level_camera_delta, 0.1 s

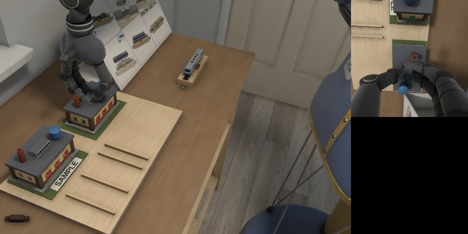R -191 573 721, 0 100 0, -93 0 38, 18, tips 0 -24 176, 15 17 178, -15 17 178. Camera 667, 4 67 74, 100 -6 0

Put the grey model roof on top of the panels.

R500498500500500500504t500497500i500503500m500503500
